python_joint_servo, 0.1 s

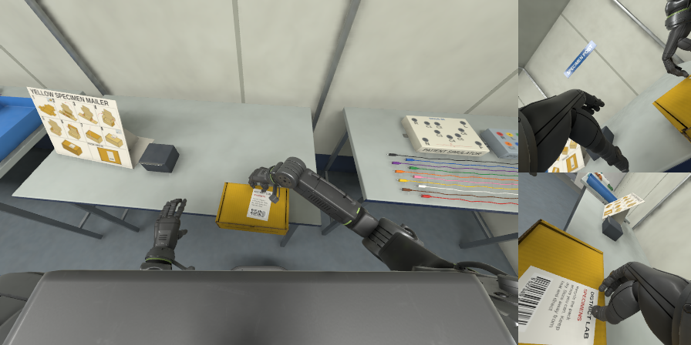R joints 25 24 -52 106 37 -63 -4, 432 5 881, 1 2 -100, 53 85 2, 25, tips 13 21 104, 18 58 106, 3 58 105, -11 59 102, -23 60 92. L joints -33 65 -44 136 102 67 -69, 298 234 941, 67 1 -74, -74 -1 -67, 81, tips 12 11 103, 18 -89 104, 3 -89 105, -10 -90 102, -24 -88 86. Torso joints 820. Base. Head 0 57. Camera 122 2 1476, 54 0 -84, 0 -100 0
right.servo_j([0.432, 0.426, -0.909, 1.843, 0.650, -1.092, -0.066])
right.gripper.move(0.025)
right.move_thumb(0.013, 0.021, 0.104)
right.move_index(0.018, 0.058, 0.106)
right.move_middle(0.003, 0.058, 0.105)
right.move_ring(-0.011, 0.059, 0.102)
right.move_little(-0.023, 0.060, 0.092)
left.servo_j([-0.581, 1.142, -0.771, 2.377, 1.783, 1.165, -1.210])
left.gripper.move(0.081)
left.move_thumb(0.012, 0.011, 0.103)
left.move_index(0.018, -0.089, 0.104)
left.move_middle(0.003, -0.089, 0.105)
left.move_ring(-0.010, -0.090, 0.102)
left.move_little(-0.024, -0.088, 0.086)
torso.move(0.820)
base.move(0.000, 0.000, 0.000)
head.move(0.005, 1.003)

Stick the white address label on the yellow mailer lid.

right.servo_j([0.419, 0.408, -0.922, 1.815, 0.627, -1.066, -0.068])
right.move_thumb(0.013, 0.020, 0.105)
right.move_middle(0.004, 0.057, 0.105)
left.servo_j([-0.592, 1.183, -0.750, 2.385, 1.807, 1.179, -1.193])
left.move_middle(0.004, -0.089, 0.105)
